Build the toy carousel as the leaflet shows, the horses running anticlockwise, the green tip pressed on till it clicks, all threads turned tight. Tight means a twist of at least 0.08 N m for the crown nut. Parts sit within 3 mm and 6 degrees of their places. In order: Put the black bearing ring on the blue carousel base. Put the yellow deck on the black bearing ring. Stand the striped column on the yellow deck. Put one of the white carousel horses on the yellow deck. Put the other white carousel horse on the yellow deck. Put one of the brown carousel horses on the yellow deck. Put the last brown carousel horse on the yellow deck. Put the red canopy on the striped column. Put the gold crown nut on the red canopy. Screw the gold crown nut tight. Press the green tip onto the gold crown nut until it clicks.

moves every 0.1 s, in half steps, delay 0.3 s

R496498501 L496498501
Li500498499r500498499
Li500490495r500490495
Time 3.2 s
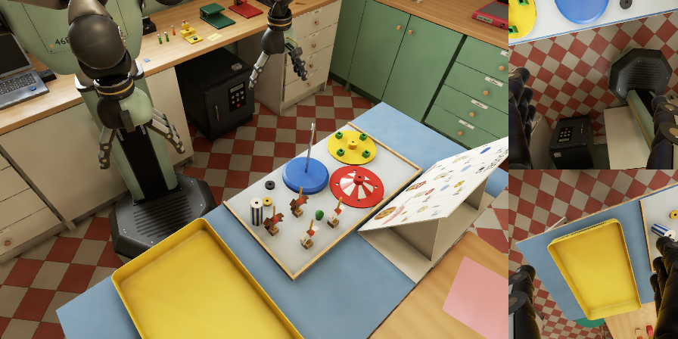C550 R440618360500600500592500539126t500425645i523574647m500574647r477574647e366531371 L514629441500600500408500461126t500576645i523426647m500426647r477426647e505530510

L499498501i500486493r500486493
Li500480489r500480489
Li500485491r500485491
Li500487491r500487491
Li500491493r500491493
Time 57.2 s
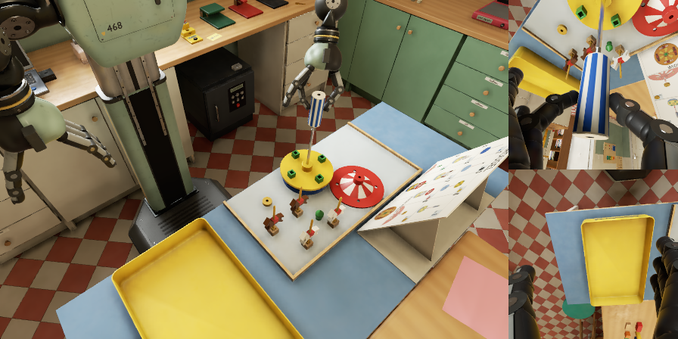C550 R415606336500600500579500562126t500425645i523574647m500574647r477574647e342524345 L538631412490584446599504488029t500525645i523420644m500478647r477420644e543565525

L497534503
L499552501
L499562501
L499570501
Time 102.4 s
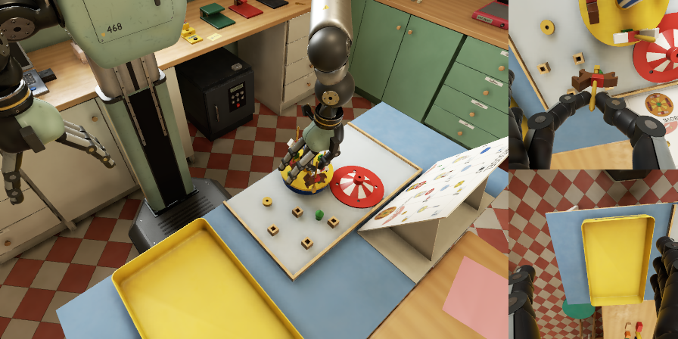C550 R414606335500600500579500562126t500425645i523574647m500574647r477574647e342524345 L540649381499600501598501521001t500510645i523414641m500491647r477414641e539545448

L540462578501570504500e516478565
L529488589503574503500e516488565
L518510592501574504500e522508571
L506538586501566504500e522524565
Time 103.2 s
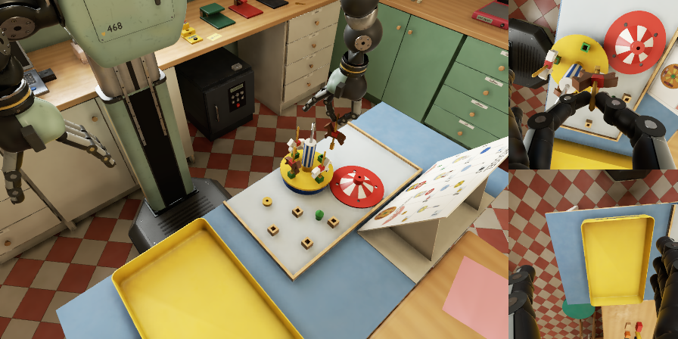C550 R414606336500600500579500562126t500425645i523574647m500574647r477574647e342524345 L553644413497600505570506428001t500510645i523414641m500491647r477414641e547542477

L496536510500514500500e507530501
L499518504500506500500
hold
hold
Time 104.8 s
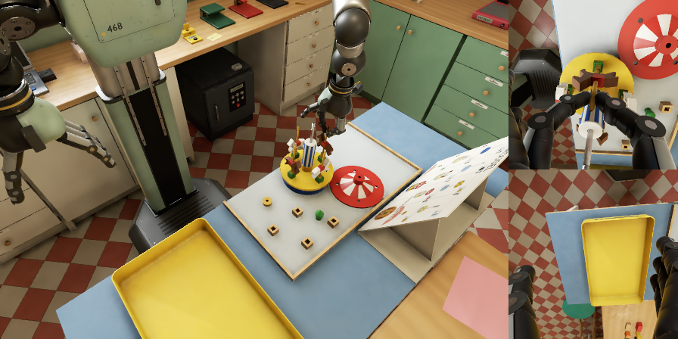C550 R414606335500600500579500562126t500425645i523574647m500574647r477574647e342524345 L551660419496600507552508415001t500510645i523414641m500491647r477414641e550553479

L499506501
L499514501
L499516501
L499512501e501516493
L499506501
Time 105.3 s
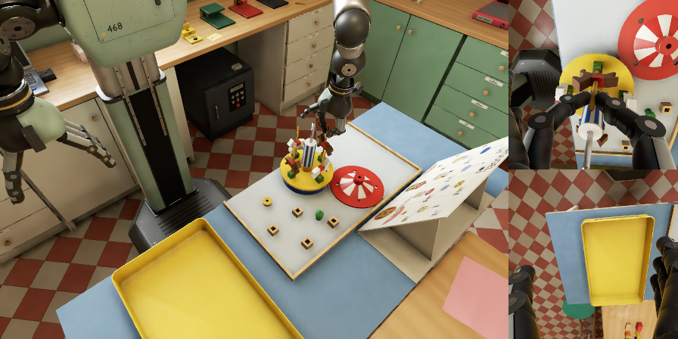C550 R414606335500600500579500562126t500425645i523574647m500574647r477574647e342524345 L551661419496600507552508415001t500510645i523414641m500491647r477414641e550554478

L497502503
hold
hold
Lt500497499m500506498
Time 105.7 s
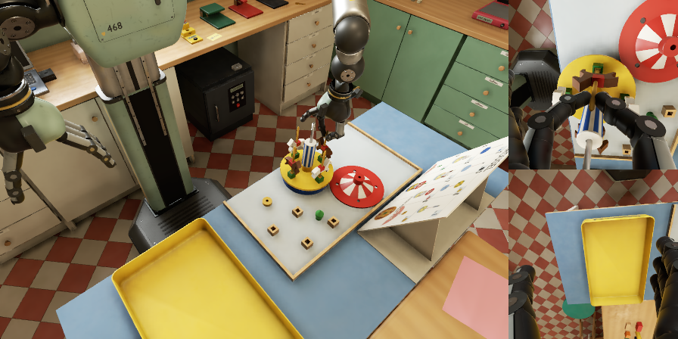C550 R415606335500600500579500562126t500425645i523574647m500574647r477574647e342524345 L551664419496600507552508415001t500510645i523414641m500491647r477414641e551556478

Lt500499499m500502499
Lt500501500m500499500
hold
Lt500501500m500499500
Lt500501500
Lt500504500m500497500
Lt500507500i500495497m500494500r500495497
Li500489493m500494499r500490493
Li500488492r500488492
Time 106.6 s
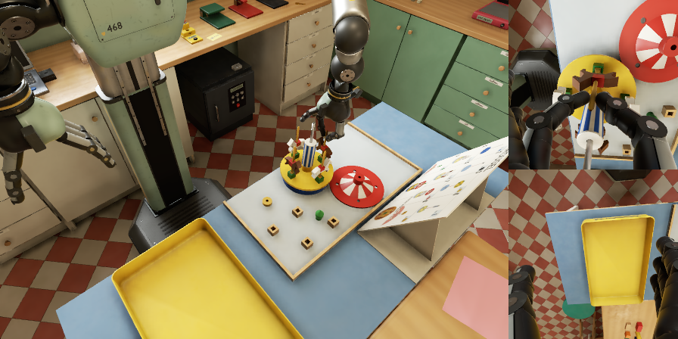C550 R414606335500600500579500562126t500425645i523574647m500574647r477574647e342524345 L551664419496600507552508415005t500512645i523414641m500489647r477414641e551556478

Li500490492r500490492
Li500494495r500493495
L499496501i500496496
L499484501r500496496
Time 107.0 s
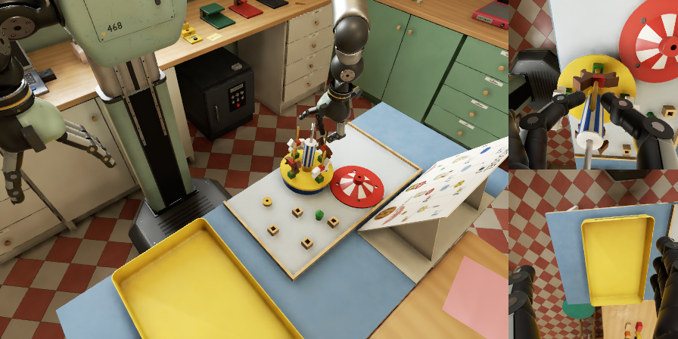C550 R414606335500600500579500562126t500425645i523574647m500574647r477574647e342524345 L551664419496600507552508415017t500518645i523403634m500483646r477403634e551556478

L499470501t500502500m500498500
L499456501t500506500i500499499m500495500
L499444501497500500500t500509500m500492500
L499430501494500497500t500511500m500490500
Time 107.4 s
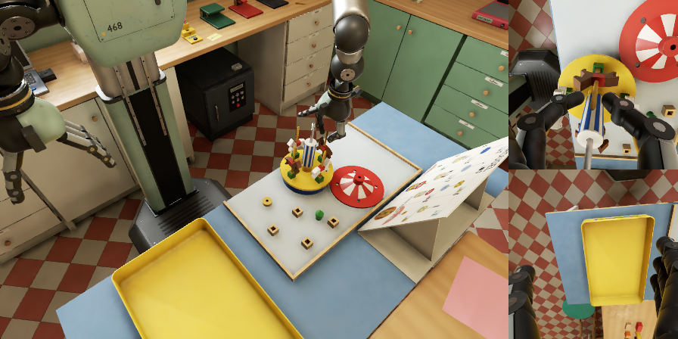C550 R415606335500600500579500562126t500425645i523574647m500574647r477574647e342524345 L551662419496600507552508415018t500519645i523398630m500483646r477400632e551554479

L496420501493500496500t500510500m500490500
L486418494493500496500
L472422486494500497500
L455444474497500497500m500499500e490468482
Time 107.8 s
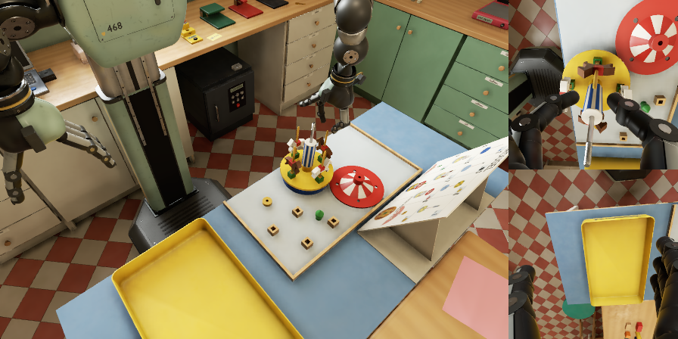C550 R414606335500600500579500562126t500425645i523574647m500574647r477574647e342524345 L551649419497600504553505415036t500528645i523398629m500474646r477401632e550549486

L445470467
L454486470
L469492480
L486496494
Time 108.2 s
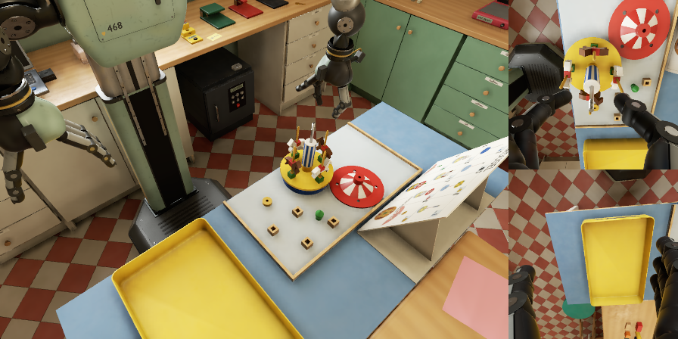C550 R414606336500600500579500562126t500425645i523574647m500574647r477574647e342524345 L544635415500600500553500415045t500533645i523398629m500469646r477401632e548543484

L494498503
L499498504
hold
L500500500500504500500
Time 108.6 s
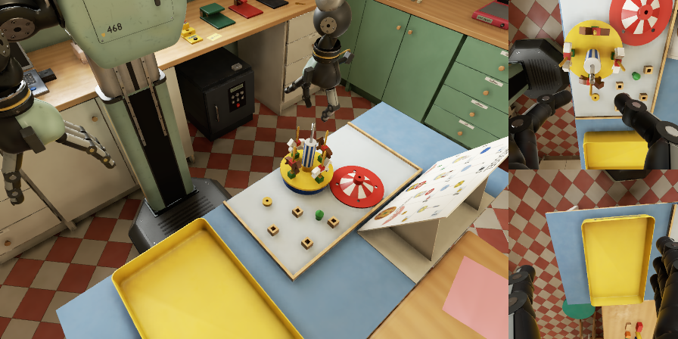C550 R414606335500600500579500562126t500425645i523574647m500574647r477574647e342524345 L538634411500600500553500415046t500533645i523398629m500469646r477401632e548542481

L510506499500514500500
L524516499500524500500
L547534496499534499500
L564550493499542499500
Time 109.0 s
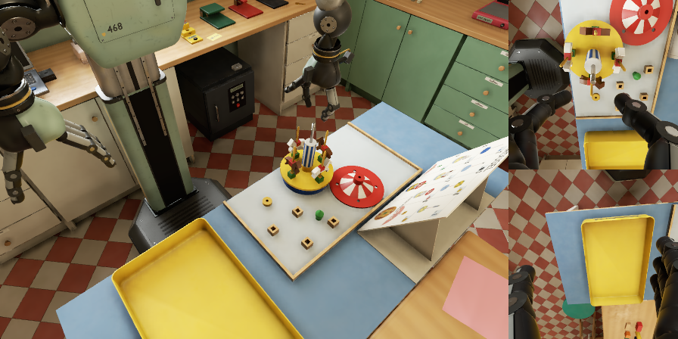C550 R414606335500600500579500562126t500425645i523574647m500574647r477574647e342524345 L539634411500600500550500414046t500533645i523398629m500469646r477401632e548542481

L574562489500544500500
L576572486500542500500e503526466
L572578482499540499500e503540460
L568580481499536499500e505556462
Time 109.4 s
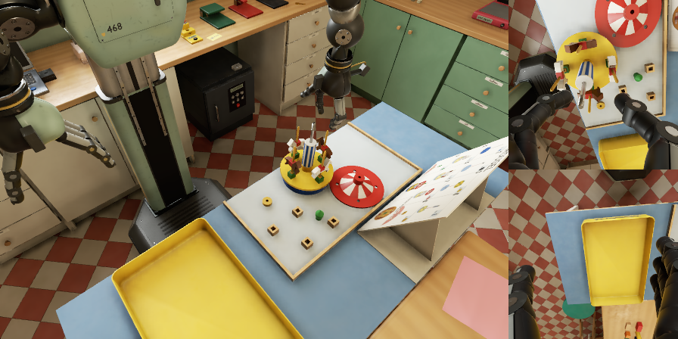C550 R414606335500600500579500562126t500425645i523574647m500574647r477574647e342524345 L550642409500600500525500403046t500533645i523398629m500469646r477401632e549547477

L562584481499530499500e502568456
L557588481499524499500e498566452
L548588481499514499500
L540582481499506499500
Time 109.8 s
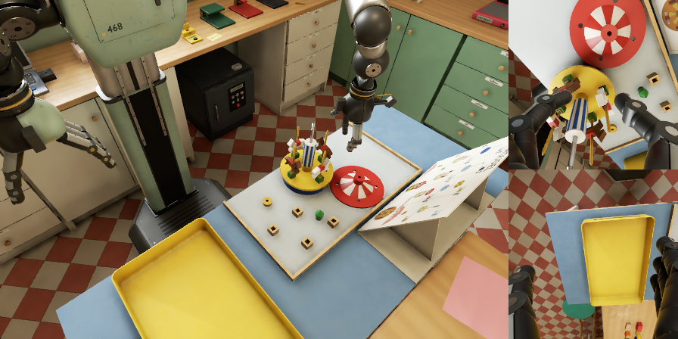C550 R414606335500600500579500562126t500425645i523574647m500574647r477574647e342524345 L566660405499600501497501400046t500533645i523398629m500469646r477401632e549558468

L524562485
L511542492
L504520499
hold
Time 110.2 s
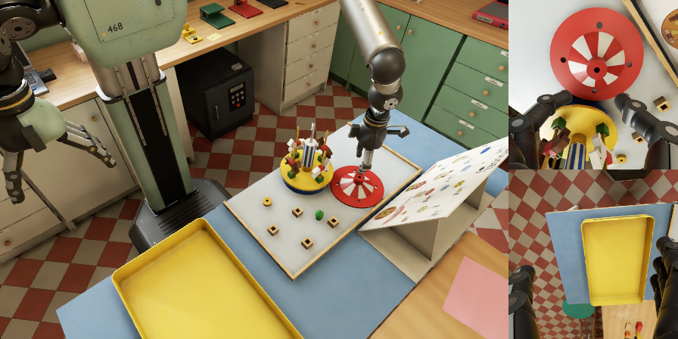C550 R415606335500600500579500562126t500425645i523574647m500574647r477574647e342524345 L576679401499600501487501401046t500533645i523398629m500469646r477401632e547570457

hold
hold
L499510501
L497522503499500499500
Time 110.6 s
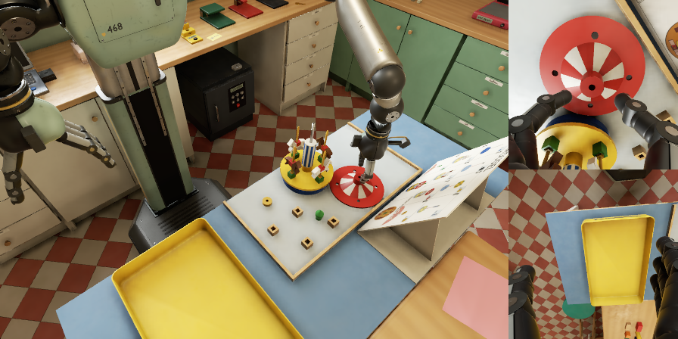C550 R414606335500600500579500562126t500425645i523574647m500574647r477574647e342524345 L577683400500600500487500401046t500533645i523398629m500469646r477401632e546572456

L497530503
L500530503
L499526504
L497516503
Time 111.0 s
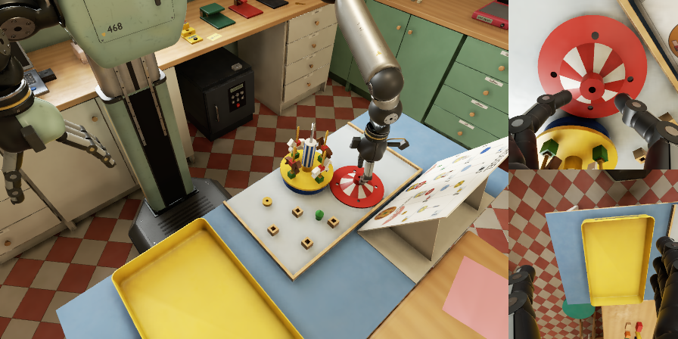C550 R414606335500600500579500562126t500425645i523574647m500574647r477574647e342524345 L577686400500600500487500401046t500533645i523398629m500469646r477401632e546574456

L499506501
hold
hold
Lt500498500m500502500r500496497
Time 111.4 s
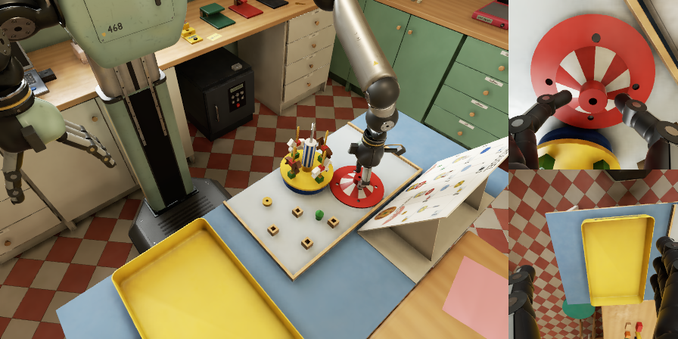C550 R414606335500600500579500562126t500425645i523574647m500574647r477574647e342524345 L577691400500600500487500401046t500533645i523398629m500469646r477401632e545577455

Lt500495500m500505500
hold
Lt500494500m500505500
Lt500494500m500505500
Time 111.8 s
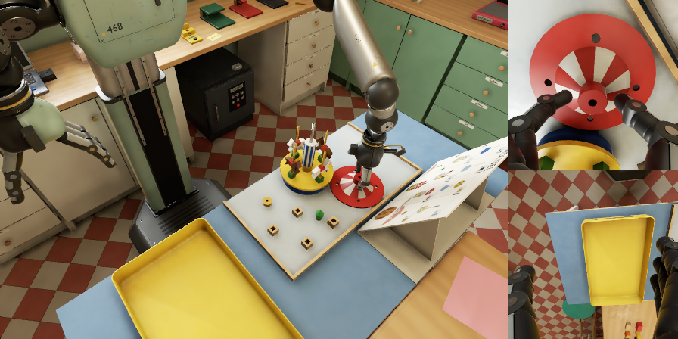C550 R414606335500600500579500562126t500425645i523574647m500574647r477574647e342524345 L577691400500600500487500401043t500531645i523398629m500471646r477399631e545577455

Lt500494500m500505500
Lt500494500m500505500
Lt500494500m500499500
Lt500498499m500504499r500501500
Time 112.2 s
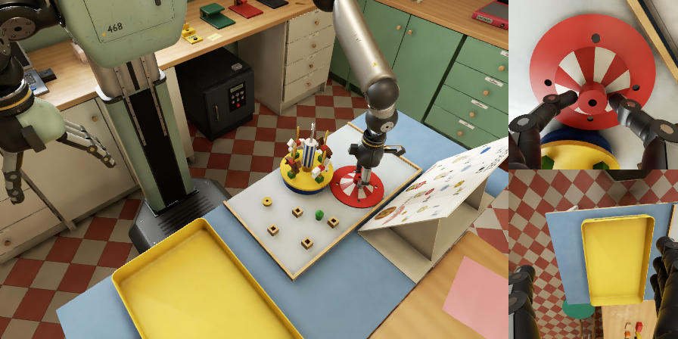C550 R414606335500600500579500562126t500425645i523574647m500574647r477574647e342524345 L577691400500600500487500401031t500525645i523398629m500476647r477397629e545577455

Lt500495498i500503503m500509497r500504503
Li500506505m500511497r500506505
L500490506t500495498i500506505r500506505
L503482509i500506505r500506505
L510484516i500506505r500506505
L515490524i500507505r500507504
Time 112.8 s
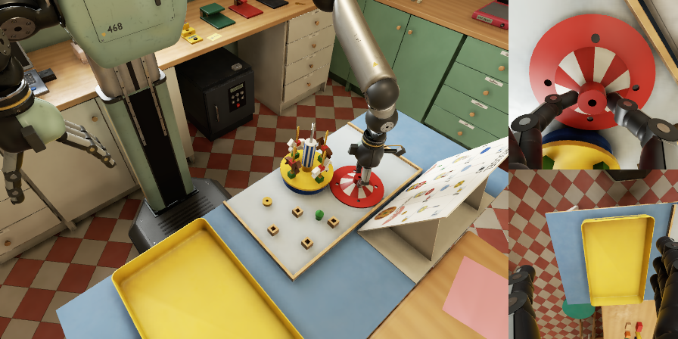C550 R414606335500600500579500562126t500425645i523574647m500574647r477574647e342524345 L577691400500600500487500401027t500523645i523401632m500477646r477402633e545577455

L517492528i500507504r500507504
L515492524
L507494513i500505503r500506504
Li500506503
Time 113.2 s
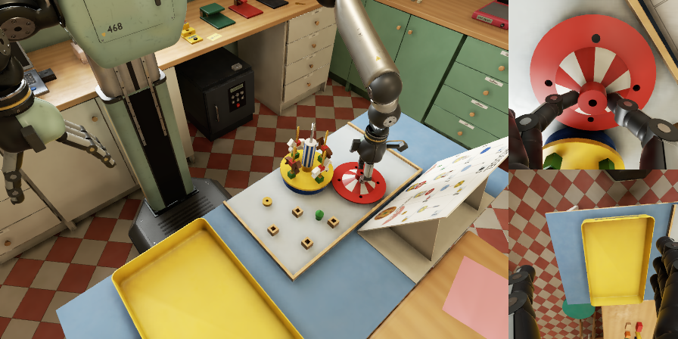C550 R414606335500600500579500562126t500425645i523574647m500574647r477574647e342524345 L580689404500600500487500401027t500523645i523409638m500478646r477410639e547575459

hold
hold
hold
L507482507
